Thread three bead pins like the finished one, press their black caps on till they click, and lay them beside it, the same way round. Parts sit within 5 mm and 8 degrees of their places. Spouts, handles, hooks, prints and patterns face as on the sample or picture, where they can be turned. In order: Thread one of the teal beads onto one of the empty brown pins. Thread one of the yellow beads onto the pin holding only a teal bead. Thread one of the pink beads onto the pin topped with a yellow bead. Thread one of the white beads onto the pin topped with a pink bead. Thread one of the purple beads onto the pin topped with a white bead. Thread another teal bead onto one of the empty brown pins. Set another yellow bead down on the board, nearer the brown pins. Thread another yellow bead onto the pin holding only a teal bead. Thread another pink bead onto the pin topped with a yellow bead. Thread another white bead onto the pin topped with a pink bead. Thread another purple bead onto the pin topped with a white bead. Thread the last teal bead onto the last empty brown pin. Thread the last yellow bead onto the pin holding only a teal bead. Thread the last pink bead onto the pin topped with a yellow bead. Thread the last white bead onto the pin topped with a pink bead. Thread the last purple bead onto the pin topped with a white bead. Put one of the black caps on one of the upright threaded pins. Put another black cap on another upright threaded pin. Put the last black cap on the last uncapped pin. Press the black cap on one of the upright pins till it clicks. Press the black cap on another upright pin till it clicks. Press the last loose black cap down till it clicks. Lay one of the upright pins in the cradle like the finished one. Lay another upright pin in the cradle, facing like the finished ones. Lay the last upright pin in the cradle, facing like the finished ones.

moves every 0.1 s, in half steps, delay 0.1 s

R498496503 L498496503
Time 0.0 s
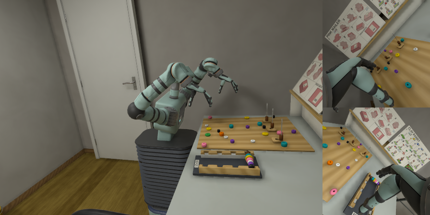C516 R541572488500600500595500468081t513490603i518589604m503590605e460572497 L598579559500600500405500532081t513510603i518411604m503410605e582543642

R498492503 L498494503
R495484504e492478509 L497484505e494488499
R495476504e484460518 L495474504498500499500e488474500
R494464506498500499500e485450514 L492464505e486464501
R494458506e488446509 L494458506e485458498
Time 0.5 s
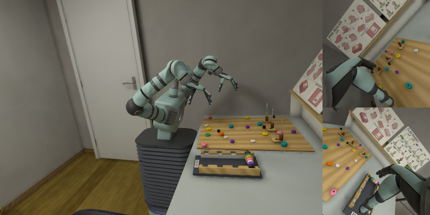C516 R540568488500600500595500468081t513490603i518589604m503590605e458567499 L597575559500600500405500532081t513510603i518411604m503410605e580540642

R496452502e491442506 L498452503e482454499
R499446502501500498500e497442505 L499448502e481454496
R501448503e496446502 L501450503e483458497
R501454503e496452500 L501456503e488460497
R500458504e497454498 L500458504e488460497
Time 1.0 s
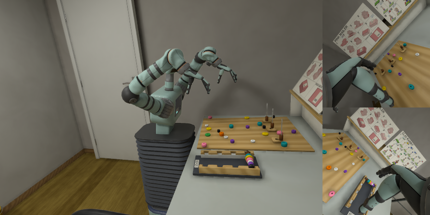C516 R540555488501600500595499468081t513490603i518589604m503590605e456551502 L597561560500600500405500532081t513510603i518411604m503410605e574527643

R498458503e497456498 L498458503499500497500e488460497
R498460503498500499500e497458498 L498462503e490462497
R499458502e499456497 L499460502500500500500e490462497
R501456503e500456496 L501456503e489462495
R501458503e499458497 L501458503e490462497
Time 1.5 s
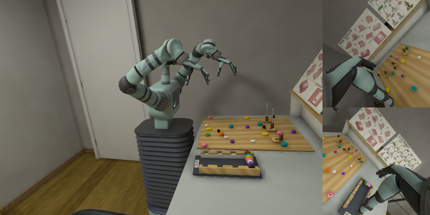C516 R540543488501600500595499468081t513490603i518589604m503590605e454538501 L597550559501600500405501532081t513510603i518411604m503410605e571516642

R501462503e499458497 L500462504e492464498
R500458504500500500500e499458497 L500460504e492462498
R500456504e499458497 L501458503e490462497
R499460502e499460497 L499460502e491462495
R499460502e499460497 L498460503e493464496
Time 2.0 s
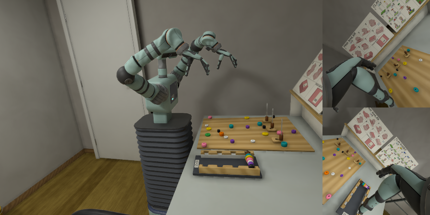C516 R540533488501600500595499468081t513490603i518589604m503590605e454526501 L597539559501600500405501532081t513510603i518411604m503410605e568505642

R501458503e501458498 L500460504e493462496
R500460504e501458498 L501462503e493462496
R500460504e498458499 L501460503e493462496
R501456503500500500500e500456500 L500456504e493462496
R501458503e500456500 L498460503e495462497
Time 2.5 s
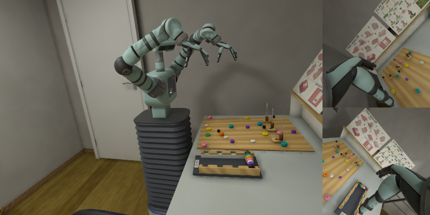C516 R540522488501600500595499468081t513490603i518589604m503590605e454514501 L597528559501600500405501532081t513510603i518411604m503410605e566494642

R501460503e499456502 L499462502e496462495
R499460502500500500500e496456502 L501462503499500502500e496462495
R499468502e495460501 L501470503e499464497
R500478504e496468500 L500478504500500500500e499472497
R500486504e499482502 L500488504e499486497
